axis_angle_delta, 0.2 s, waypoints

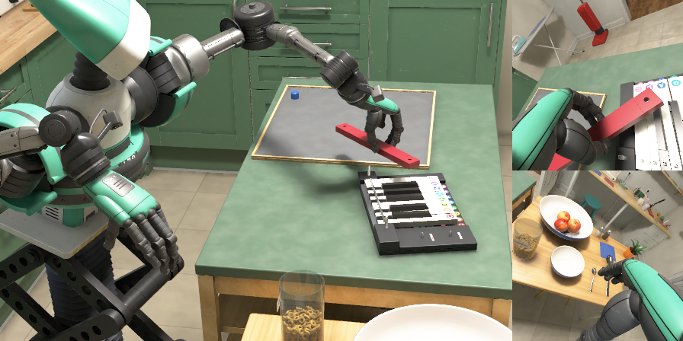R 403 -332 218, 1 0 -100, 100 1 1, 96, tips 15 -12 123, 21 106 124, 4 106 125, -13 107 122, -28 104 102. L 536 392 98, 1 0 -100, -52 -85 -1, 24, tips 15 -28 124, 23 -68 125, 6 -68 125, -10 -42 56, -22 -42 51. Base. Camera 1086 -1215 915, -42 78 -46, 89 45 -4

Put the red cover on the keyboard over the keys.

right thumb: 0.0 0.0 0.0
left position: 1.7 -5.7 0.0; rotation: 0.00 0.00 -1.00 11.5; gripper: 0.9; thumb: 0.2 -2.4 -0.8; index: -0.1 1.2 -0.3; middle: 0.0 1.2 -0.5; ring: 0.0 0.0 0.0; little: 0.0 0.0 0.0
base: 0.0 0.0 0.0
